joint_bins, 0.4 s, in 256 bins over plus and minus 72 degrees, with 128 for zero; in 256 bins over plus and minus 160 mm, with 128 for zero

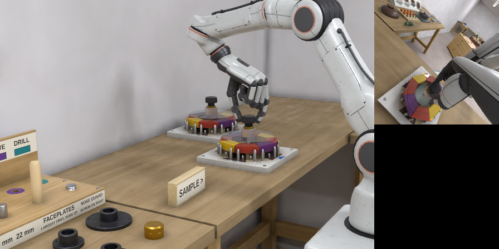R joints 18 29 72 -75 141 93, 523 -246 132, 0 -2 -100, -97 -23 0, 20, tips 18 38 176, 22 94 179, 10 64 89, -14 61 80, -31 59 72. Torso joints 398. Base. Camera -227 1308 503, 52 -83 -22, -85 -53 -1

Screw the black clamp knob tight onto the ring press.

131 133 121 125 143 133 9 129 128 129 128 128 128 128 128 128 128 128 128 128 128 128 128 128 128 128
